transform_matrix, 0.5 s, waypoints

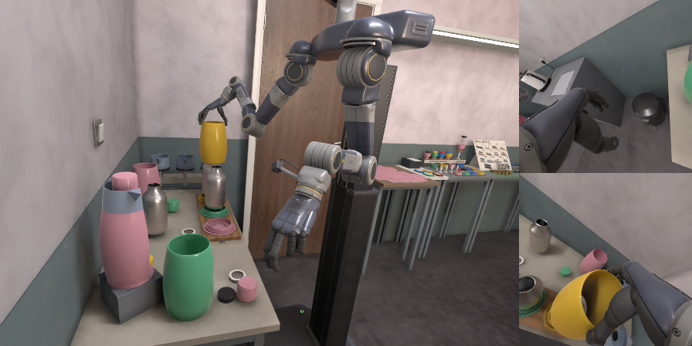R 384 -562 443, 2 0 -100, 100 -5 2, 96, tips 15 -20 118, 22 111 122, 4 109 122, -12 105 121, -27 102 103. L 339 419 291, -1 0 -100, -78 -63 1, 58, tips 15 -10 124, 24 -84 125, 6 -84 125, -10 -40 66, -21 -39 59. Base. Camera 554 906 635, -28 -92 -29, -96 27 8
right matrix: 0.051 0.998 0.024 0.384 0.999 -0.051 -0.005 -0.562 -0.003 0.024 -1.000 0.443; gripper: 0.096; thumb: 0.015 -0.020 0.118; index: 0.022 0.111 0.122; middle: 0.004 0.109 0.122; ring: -0.012 0.105 0.121; little: -0.027 0.102 0.103
left matrix: 0.627 -0.779 -0.007 0.339 -0.779 -0.627 -0.001 0.419 -0.004 0.006 -1.000 0.291; gripper: 0.058; thumb: 0.015 -0.010 0.124; index: 0.024 -0.084 0.125; middle: 0.006 -0.084 0.125; ring: -0.010 -0.040 0.066; little: -0.021 -0.039 0.059
base: 0.000 0.000 0.000

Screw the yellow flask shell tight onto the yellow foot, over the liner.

right matrix: 0.052 0.998 0.023 0.385 0.999 -0.051 -0.007 -0.562 -0.006 0.023 -1.000 0.433; thumb: 0.015 -0.016 0.119; index: 0.021 0.106 0.123; ring: -0.012 0.105 0.122; little: -0.028 0.104 0.102
left matrix: 0.626 -0.780 -0.006 0.340 -0.780 -0.626 0.003 0.419 -0.007 0.003 -1.000 0.291; index: 0.024 -0.083 0.125; ring: -0.010 -0.041 0.066; little: -0.021 -0.039 0.060
